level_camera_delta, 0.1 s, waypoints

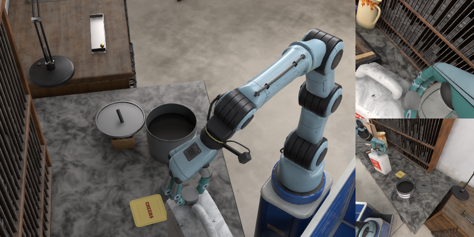R 12 1114 800, 0 100 1, -91 1 -41, 38, tips 18 28 148, 28 84 149, 7 84 149, -11 48 73, -25 47 65. Camera 1378, -1 72 69, 100 2 0

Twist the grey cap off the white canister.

R501496500498435500486t504539486i497477494m499482494r500501496l500501496
